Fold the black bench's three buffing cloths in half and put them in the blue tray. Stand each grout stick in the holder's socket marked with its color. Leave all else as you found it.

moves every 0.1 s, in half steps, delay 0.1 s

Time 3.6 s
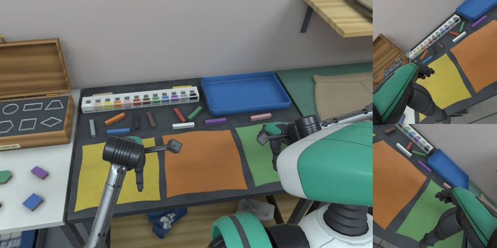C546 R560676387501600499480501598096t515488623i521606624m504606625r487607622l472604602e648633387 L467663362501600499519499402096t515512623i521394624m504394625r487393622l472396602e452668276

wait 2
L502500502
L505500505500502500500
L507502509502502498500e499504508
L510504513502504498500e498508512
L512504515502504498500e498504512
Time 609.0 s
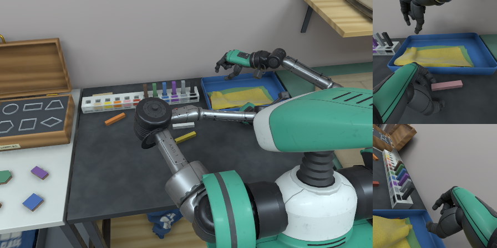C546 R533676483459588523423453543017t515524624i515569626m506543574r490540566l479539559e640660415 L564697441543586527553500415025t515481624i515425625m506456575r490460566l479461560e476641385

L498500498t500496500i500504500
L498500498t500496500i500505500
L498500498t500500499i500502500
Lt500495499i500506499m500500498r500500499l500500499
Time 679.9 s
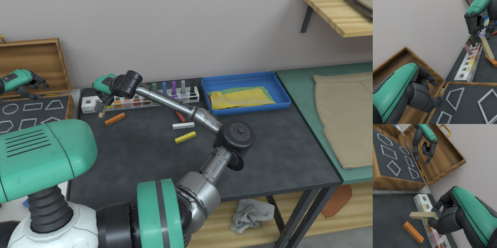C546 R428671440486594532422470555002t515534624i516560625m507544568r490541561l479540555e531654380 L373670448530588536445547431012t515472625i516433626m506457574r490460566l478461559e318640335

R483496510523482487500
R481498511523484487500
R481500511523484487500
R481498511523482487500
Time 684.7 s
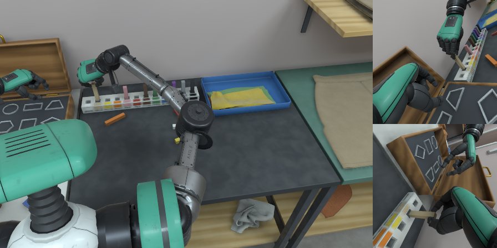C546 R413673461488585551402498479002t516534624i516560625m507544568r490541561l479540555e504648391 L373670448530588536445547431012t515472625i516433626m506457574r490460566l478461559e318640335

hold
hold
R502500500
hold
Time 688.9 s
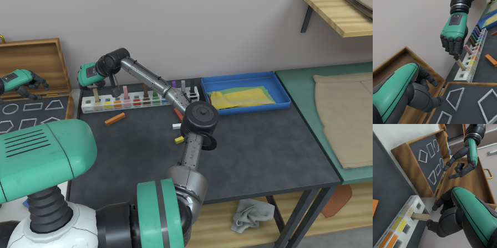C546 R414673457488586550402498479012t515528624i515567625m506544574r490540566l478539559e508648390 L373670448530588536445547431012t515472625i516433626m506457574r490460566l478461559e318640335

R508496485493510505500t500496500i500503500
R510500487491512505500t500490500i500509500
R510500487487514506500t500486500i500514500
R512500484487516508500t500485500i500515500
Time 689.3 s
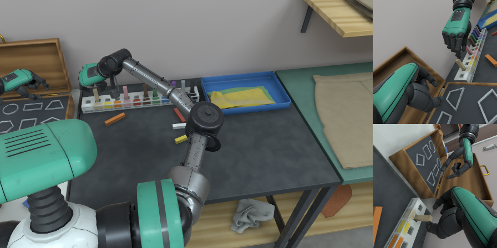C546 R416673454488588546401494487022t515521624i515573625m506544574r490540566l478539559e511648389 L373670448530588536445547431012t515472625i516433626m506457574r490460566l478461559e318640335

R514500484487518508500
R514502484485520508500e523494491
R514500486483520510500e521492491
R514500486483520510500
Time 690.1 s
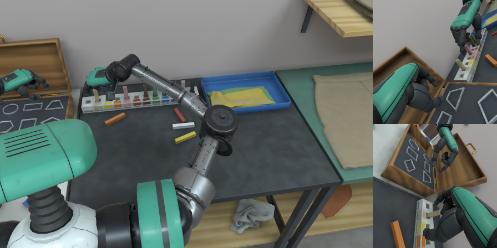C546 R422674448487596525405481523040t515509624i515585625m506544574r490540566l478539559e521647385 L373670448530588536445547431012t515472625i516433626m506457574r490460566l478461559e318640335

R517502488483522510500
R517502490483522510500
R515502490483522508500
R515502490483520508500
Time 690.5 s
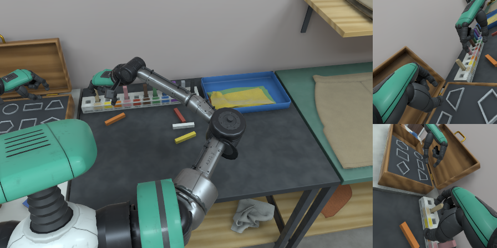C546 R426674445484597516411478540040t515509624i515585625m506544574r490540566l478539559e525648383 L373670448530588536445547431012t515472625i516433626m506457574r490460566l478461559e318640335

R515502492483520510500
R514506496485520510500
R514510500485518508500
R514512500483518508500e511498492
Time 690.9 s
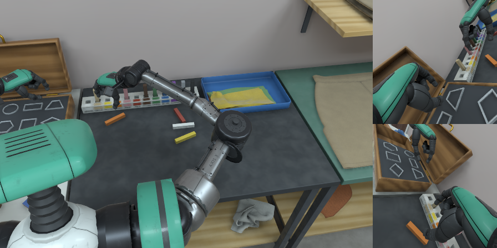C546 R428675444479597508420478555040t515509624i515585625m506544574r490540566l478539559e528648381 L373670448530588536445547431012t515472625i516433626m506457574r490460566l478461559e318640335

R514514500483520508500
R514514500485520508500
R514516500485520508500
R514516500483520510500
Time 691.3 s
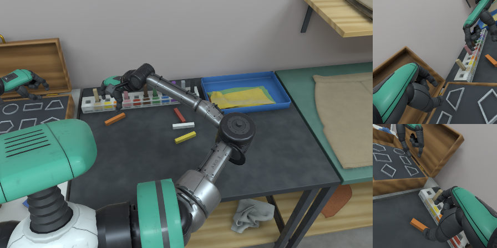C546 R431678444473596499430482569040t515509624i515585625m506544574r490540566l478539559e531649379 L373670448530588536445547431012t515472625i516433626m506457574r490460566l478461559e318640335

R514516502483522510500
R514518500483520508500
R514518500485520508500
R514518500485520508500
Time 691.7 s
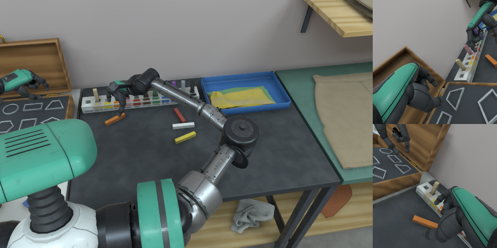C546 R434683444465593491445488583040t515509624i515585625m506544574r490540566l478539559e534651377 L373670448530588536445547431012t515472625i516433626m506457574r490460566l478461559e318640335

R514518500485518508500
R514516500487516508500
R512514500487516508500
R510514501487516508500
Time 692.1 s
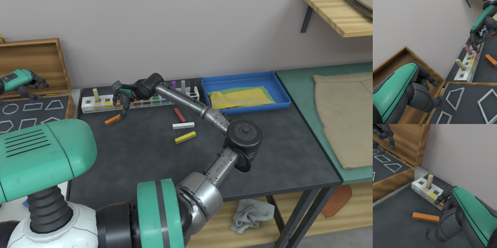C546 R437686444459590487456493590040t515509624i515585625m506544574r490540566l478539559e536652376 L373670448530588536445547431012t515472625i516433626m506457574r490460566l478461559e318640335

R510514501489514506500
R510512499491512505500
R508510499493512505500
hold
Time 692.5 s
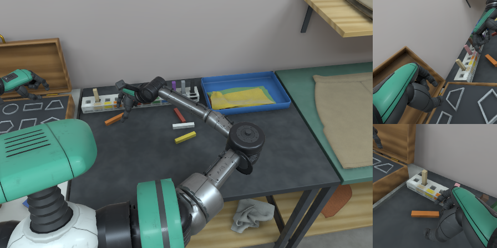C546 R439689444453587484467499594040t515509624i515585625m506544574r490540566l478539559e538653374 L373670448530588536445547431012t515472625i516433626m506457574r490460566l478461559e318640335

R502500500498502500500
hold
hold
R498506500e500494500
R498514500500498500500
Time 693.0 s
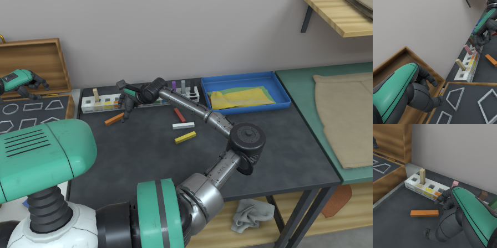C546 R439690444453587484468500595040t515509624i515585625m506544574r490540566l478539559e538653374 L373670448530588536445547431012t515472625i516433626m506457574r490460566l478461559e318640335

R496516503
R496518503
R498518500
R500514498
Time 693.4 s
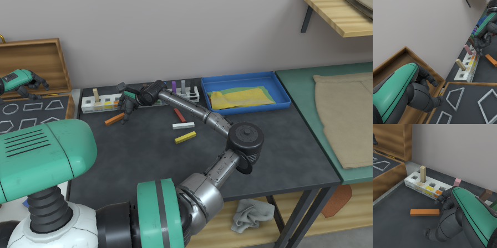C546 R438694444453587483467500594040t515509624i515585625m506544574r490540566l478539559e537654375 L373670448530588536445547431012t515472625i516433626m506457574r490460566l478461559e318640335

R502512498
R502512500
R500512500
R500510500t500502500i500499500
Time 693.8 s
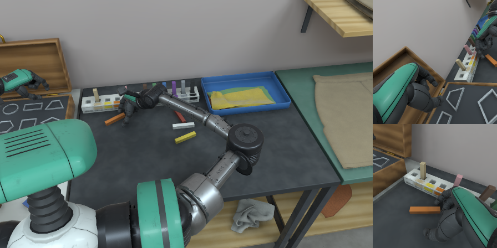C546 R439696444453587483467500594040t515509624i515585625m506544574r490540566l478539559e537655375 L373670448530588536445547431012t515472625i516433626m506457574r490460566l478461559e318640335

Ri500498500
R504500499t500504500i500497500
Ri500497500
R504500499t500507500i500494500m500500497r500501498l501500498
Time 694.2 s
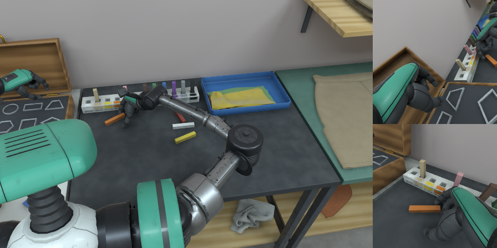C546 R439697444453587483467500594038t516510624i515583625m506544574r490540566l478539559e537655375 L373670448530588536445547431012t515472625i516433626m506457574r490460566l478461559e318640335

Rt500507500i500493500r500500497
R502500500m500500497r500500497l501500497
R502500500t499507499i500494499m500500497r500500497
R504500499m500500497r500500497l500500498
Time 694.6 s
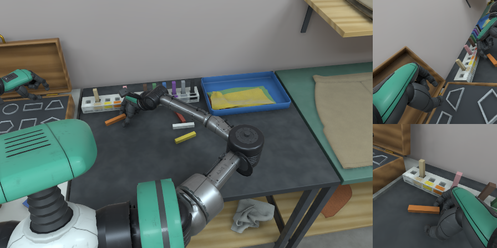C546 R439698444453587483467500594028t516517624i515576625m506544571r490540563l479539556e538655374 L373670448530588536445547431012t515472625i516433626m506457574r490460566l478461559e318640335

R504500499t499507499i500495499m500500497r500500497l500501498
R504500499t499504500i500497500m500500497r500501498l500501498
Rt499505500i500496500m500500497r499501498
R502498500t499503500i500498500l500501499
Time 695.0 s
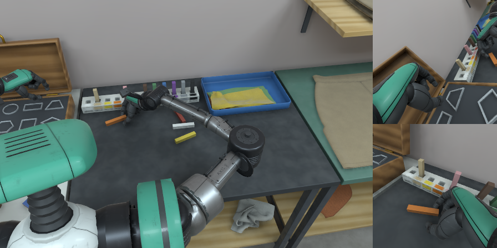C546 R440698444453587483467500594018t516523624i515570624m506544567r491541560l479540554e538655374 L373670448530588536445547431012t515472625i516433626m506457574r490460566l478461559e318640335

R504500499t500505500i501496500r499501499
R504500501t500503500i500497500r500501499
R504500499t500504500i500496500
R504500499t500505499i500496499r500501499
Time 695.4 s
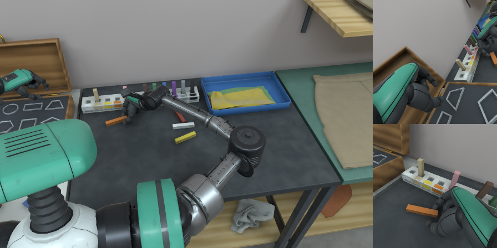C546 R441698444453587483467500594013t516527624i516567624m506544565r490542558l478541553e538655374 L373670448530588536445547431012t515472625i516433626m506457574r490460566l478461559e318640335

Ri500496499m500501499l500500499
Rt498496501i499503501m500500508r500498507l501498506
Rt499495501
Rt499494501r500499506l500499505
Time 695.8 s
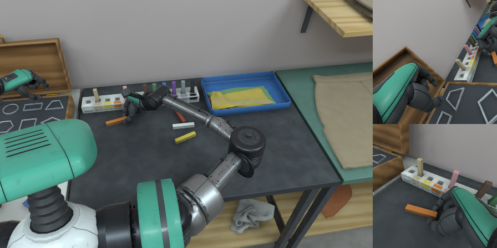C546 R441698444453587483467500594008t516531623i516564624m506544567r490541559l479540554e539655374 L373670448530588536445547431012t515472625i516433626m506457574r490460566l478461559e318640335

Rr500500502l500500502
R500500500500496500500t499496501m500500502r500500501
R500502502500494500500
R502504502500494500500t498497501
